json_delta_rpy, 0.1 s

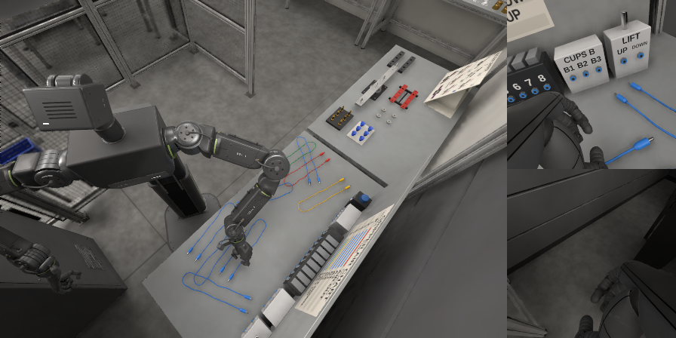R 348 -359 140, 4 52 -85, 72 -61 -34, 9, tips 14 24 91, 14 55 92, 5 36 62, -8 34 56, -18 33 50. L 452 265 107, 15 -36 -92, -77 -62 12, 10, tips 14 -23 90, 15 -55 91, 5 -37 62, -8 -34 56, -18 -32 50. Base. Camera 565 272 1160, -44 15 -89, 29 96 2

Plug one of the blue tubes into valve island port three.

{"right": {"position": {"x": -0.1, "y": -0.4, "z": 0.0}}, "left": {"position": {"x": 6.2, "y": -6.6, "z": -19.4}, "rotation": {"roll": 1.5, "pitch": -1.5, "yaw": -0.2}}}
